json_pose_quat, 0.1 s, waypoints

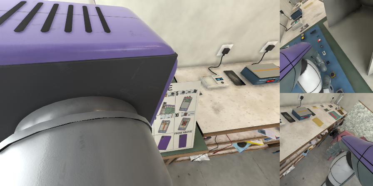R 355 -11 1266, 0 0 -100, 100 0 0, 96, tips 15 -12 123, 21 106 124, 4 106 125, -13 107 122. L 89 442 882, -2 -5 -100, -98 21 1, 4, tips 17 -33 106, 18 -61 108, 7 -43 74, -10 -40 66. Base. Head 70 50. Camera 67 73 1397, 22 61 -76, 94 -34 0
{"right": {"position": [0.355, -0.011, 1.266], "rotation": [0.001, -0.707, -0.707, -0.001], "gripper": 0.096, "thumb": [0.015, -0.012, 0.123], "index": [0.021, 0.106, 0.124], "middle": [0.004, 0.106, 0.125], "ring": [-0.013, 0.107, 0.122]}, "left": {"position": [0.089, 0.442, 0.882], "rotation": [0.025, 0.627, -0.778, 0.012], "gripper": 0.004, "thumb": [0.017, -0.033, 0.106], "index": [0.018, -0.061, 0.108], "middle": [0.007, -0.043, 0.074], "ring": [-0.010, -0.040, 0.066]}, "base": [0.000, 0.000, 0.000], "head": [1.226, 0.867]}

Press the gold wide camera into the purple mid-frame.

{"right": {"position": [0.355, -0.011, 1.265]}, "left": {"position": [0.089, 0.442, 0.883], "rotation": [0.024, 0.627, -0.778, 0.016], "gripper": 0.005, "index": [0.018, -0.060, 0.107]}, "head": [1.215, 0.865]}
